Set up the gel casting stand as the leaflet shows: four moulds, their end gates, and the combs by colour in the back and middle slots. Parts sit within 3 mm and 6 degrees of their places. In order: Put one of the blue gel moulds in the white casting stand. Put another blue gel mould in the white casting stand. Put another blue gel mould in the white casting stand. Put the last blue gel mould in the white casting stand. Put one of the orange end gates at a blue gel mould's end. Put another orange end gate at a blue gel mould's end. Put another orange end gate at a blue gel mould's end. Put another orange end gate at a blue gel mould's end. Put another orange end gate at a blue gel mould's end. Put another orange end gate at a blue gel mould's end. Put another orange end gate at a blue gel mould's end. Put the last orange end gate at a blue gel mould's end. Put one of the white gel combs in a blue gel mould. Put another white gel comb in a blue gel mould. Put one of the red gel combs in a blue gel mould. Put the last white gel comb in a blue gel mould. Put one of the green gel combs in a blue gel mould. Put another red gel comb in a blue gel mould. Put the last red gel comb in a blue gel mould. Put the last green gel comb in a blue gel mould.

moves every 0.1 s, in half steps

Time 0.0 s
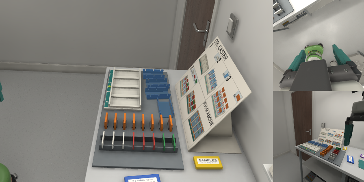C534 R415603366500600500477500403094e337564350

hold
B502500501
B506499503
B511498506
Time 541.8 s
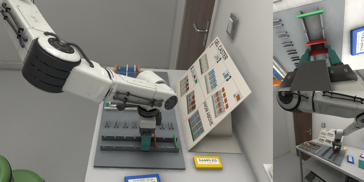C534 R514668414500600500502500400059e459569368

hold
hold
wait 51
R498488500
hold
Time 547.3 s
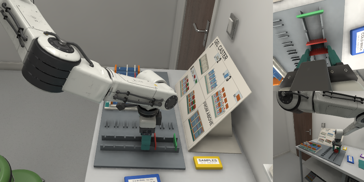C534 R514668414500600500502500400059e459569368

hold
hold
hold
hold
hold
hold
hold
hold
hold
hold
hold
hold
hold
hold
hold
hold
hold
hold
hold
hold
hold
hold
hold
hold
hold
hold
hold
R500488500
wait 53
R500486500
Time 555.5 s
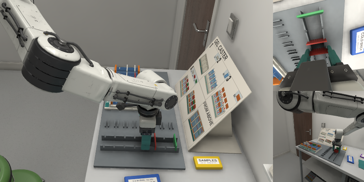C534 R514668414500600500502500400059e459569368

hold
hold
hold
hold
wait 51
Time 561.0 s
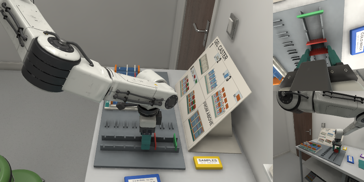C534 R514668414500600500502500400059e459569368

R498488500
hold
hold
hold
hold
hold
hold
hold
hold
hold
hold
hold
hold
hold
hold
hold
hold
hold
hold
hold
hold
hold
hold
hold
hold
hold
hold
R500488500
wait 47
R500486500
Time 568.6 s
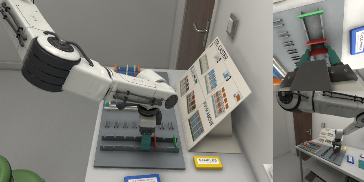C534 R514667414500600500502500400059e459568367

hold
hold
hold
hold
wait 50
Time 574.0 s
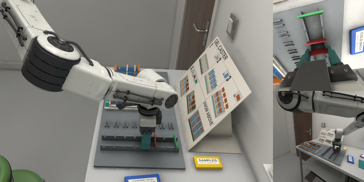C534 R514667414500600500502500400059e459568367

hold
hold
hold
hold
hold
hold
hold
hold
hold
R498488500
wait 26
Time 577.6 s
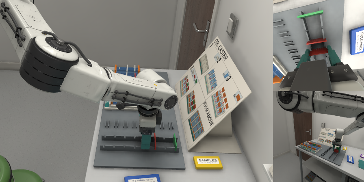C534 R514666414500600502502502400059e458568367

hold
R500496502
hold
hold
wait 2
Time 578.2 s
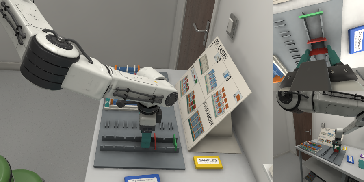C534 R514666414500600500502500400059e459567367

hold
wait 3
R500468500
R499440504
R497438518
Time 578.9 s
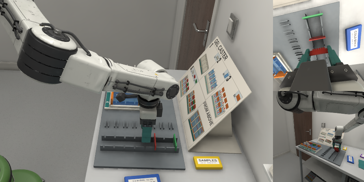C534 R514658415500600500502500400059e458563366

R494458540
R492476572e532496521
R485486597
R482496611
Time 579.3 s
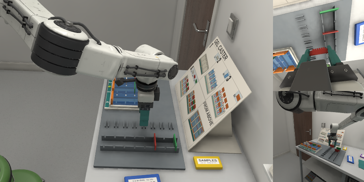C534 R511653431500600500502500400059e464561370

R479498612
R478500612
R475498613
R474498611
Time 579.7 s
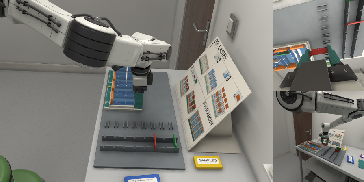C534 R506653454500600500502500400059e477562382

R472500610
R470500610
R468500609e552526579
R466500609
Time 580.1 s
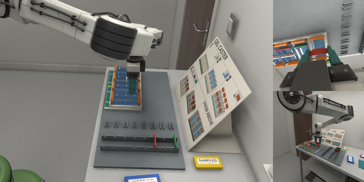C534 R500654477500600500502500400059e489566398

R465502605
R472510584
R479518559
R488514530
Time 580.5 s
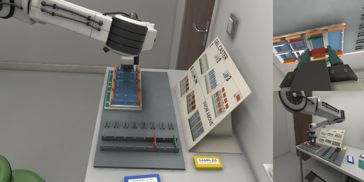C534 R494656492500600500502500400059e496570413

hold
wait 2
R500500500
hold
hold
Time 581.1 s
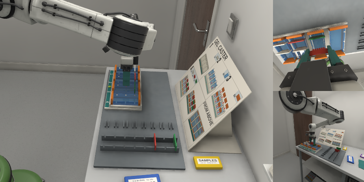C534 R494656493500600500502500400059e496571415

R498514500
R498528500
R498534500
R498528500
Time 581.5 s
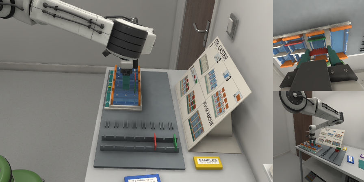C534 R494662493500600500502500400059e496574415

R498520500
R500510500
R502504500
R502504500
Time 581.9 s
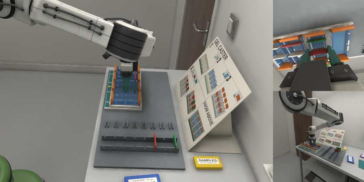C534 R494664493500600500502500400059e495575416

R500506500
R498508500
R498508500
R500508500
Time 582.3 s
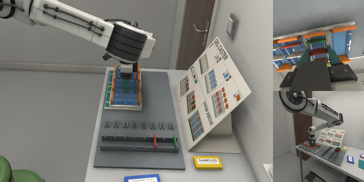C534 R494666493500600500502500400059e495576416

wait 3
R498498500500500500510
R500498500500500500507
R500500500
hold
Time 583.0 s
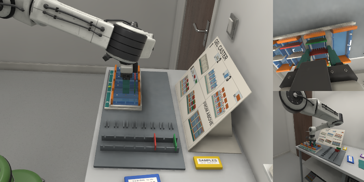C534 R494666493500600500502500400059e495577416

hold
hold
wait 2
R500462500
R501430496500500500506
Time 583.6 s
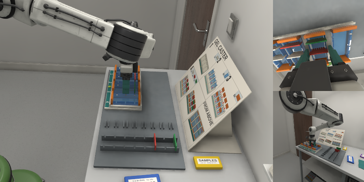C534 R494664493500600500502500400066e496575416

R505438479e496462474
R513470458e486480459
R524490432e473486435
R531496413e464484423
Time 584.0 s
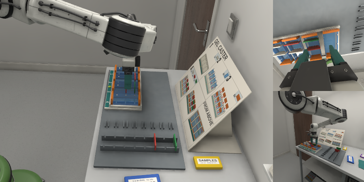C534 R497655485500600500502500400072e493569407

R534500401e457484419
R534500401e455486426
R535498402
R535500404
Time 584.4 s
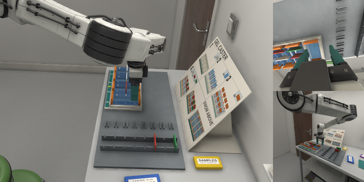C534 R504655465500600500502500400072e484566391

R535500404
R534500401
R534498401
R533498403
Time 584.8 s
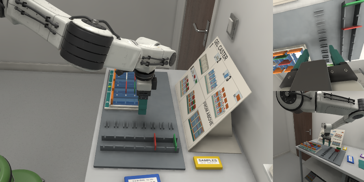C534 R512655444500600500502500400072e474563379

R533500403500502500500
R534502401
R535506404
R532514409
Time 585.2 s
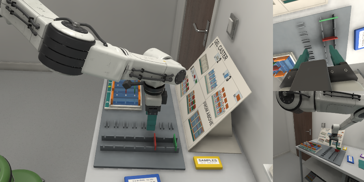C534 R519656424500600500501500400072e466562372

R523528434
R512536460
R506526485
R501510494
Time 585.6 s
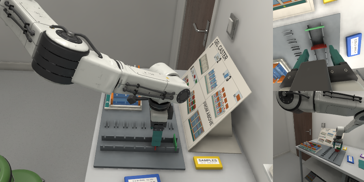C534 R522662415499600500501500400072e464566370

Re498506500
hold
hold
hold
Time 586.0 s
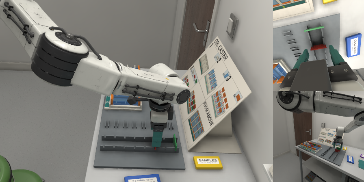C534 R523662414500600500501500400072e463567370

R500518500
R500536500500498500500
R500540500
R500528500
